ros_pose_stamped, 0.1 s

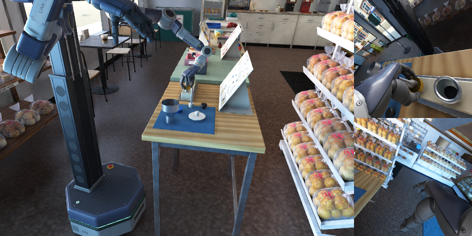R 493 -361 1322, 17 21 -96, 98 8 19, 96, tips 15 -12 123, 21 106 124, 4 106 125, -13 107 122, -28 104 102. L 443 372 902, 1 -1 -100, 68 73 0, 35, tips 13 -21 124, 24 -73 126, 6 -70 125, -10 -43 56, -22 -42 51. Base. Camera 850 -998 1460, -29 83 -48, 94 34 2
right_pose: {position: {x: 0.4929, y: -0.3607, z: 1.3217}, orientation: {x: -0.666, y: -0.733, z: -0.136, w: 0.010}}
right_gripper: {position: 0.0960}
right_thumb: {thumb_x: 0.0149, thumb_y: -0.0121, thumb_z: 0.1231}
right_index: {index_x: 0.0211, index_y: 0.1057, index_z: 0.1242}
right_middle: {middle_x: 0.0040, middle_y: 0.1063, middle_z: 0.1253}
right_ring: {ring_x: -0.0125, ring_y: 0.1067, ring_z: 0.1216}
right_little: {little_x: -0.0281, little_y: 0.1044, little_z: 0.1022}
left_pose: {position: {x: 0.4428, y: 0.3716, z: 0.9023}, orientation: {x: 0.366, y: 0.931, z: -0.001, w: 0.004}}
left_gripper: {position: 0.0354}
left_thumb: {thumb_x: 0.0128, thumb_y: -0.0210, thumb_z: 0.1241}
left_index: {index_x: 0.0242, index_y: -0.0725, index_z: 0.1256}
left_middle: {middle_x: 0.0057, middle_y: -0.0704, middle_z: 0.1249}
left_ring: {ring_x: -0.0098, ring_y: -0.0432, ring_z: 0.0557}
left_little: {little_x: -0.0220, little_y: -0.0417, little_z: 0.0510}
base: {forward: 0.0000, left: 0.0000, turn_left: 0.000}

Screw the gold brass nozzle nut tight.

right_pose: {position: {x: 0.4921, y: -0.3599, z: 1.3223}, orientation: {x: -0.666, y: -0.733, z: -0.136, w: 0.010}}
right_thumb: {thumb_x: 0.0149, thumb_y: -0.0120, thumb_z: 0.1231}
left_pose: {position: {x: 0.4407, y: 0.3739, z: 0.9026}, orientation: {x: 0.410, y: 0.912, z: 0.000, w: -0.001}}
left_gripper: {position: 0.0203}
left_thumb: {thumb_x: 0.0152, thumb_y: -0.0474, thumb_z: 0.1165}
left_index: {index_x: 0.0223, index_y: -0.0559, index_z: 0.1215}
left_middle: {middle_x: 0.0061, middle_y: -0.0579, middle_z: 0.1210}
left_ring: {ring_x: -0.0099, ring_y: -0.0434, ring_z: 0.0556}
left_little: {little_x: -0.0217, little_y: -0.0417, little_z: 0.0510}
base: {forward: 0.0000, left: 0.0001, turn_left: 0.000}
